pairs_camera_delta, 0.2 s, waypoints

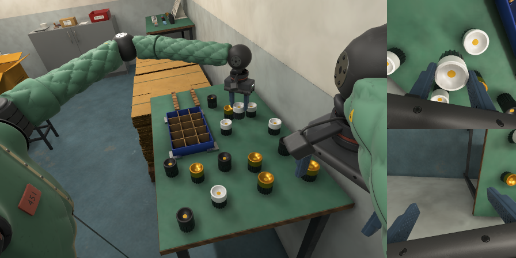R 219 104 349, 12 79 61, -44 -51 74, 110. L 191 -97 929, 12 78 61, -82 -27 51, 49. Base. Camera 638, -12 -79 -61

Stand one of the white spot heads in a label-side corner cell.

R: position x=-1 y=+0 z=+1 rotation rx=+0.0 ry=+0.0 rz=+0.0 | L: position x=-52 y=-13 z=+14 rotation rx=-0.1 ry=-0.2 rz=+0.2 grip=-10
